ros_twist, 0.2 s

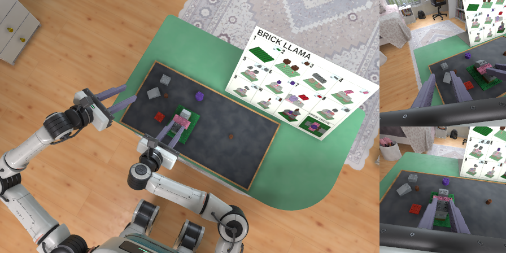R 556 107 894, 77 -7 -63, -10 -99 -1, 30. L 585 297 966, 73 -31 -61, -39 -92 0, 41. Camera 418 -13 1877, 16 8 -98, 40 -92 -1

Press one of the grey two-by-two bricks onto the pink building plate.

right_twist: {linear: {x: -0.001, y: 0.000, z: -0.033}, angular: {x: 0.00, y: 0.00, z: 0.00}}
right_gripper: {position: 0.001}
left_twist: {linear: {x: 0.000, y: 0.000, z: 0.000}, angular: {x: 0.00, y: 0.00, z: 0.00}}
left_gripper: {position: 0.041}
